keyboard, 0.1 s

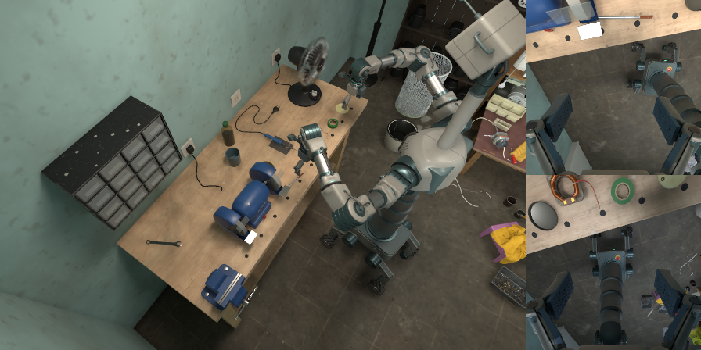R 389 1199 1130, 0 100 0, 75 0 67, 96. L 137 1149 732, 0 100 0, 73 0 68, 96. Base. Camera 1472, -4 86 52, 100 4 0

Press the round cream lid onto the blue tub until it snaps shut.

R> d2 f14 w14 e2
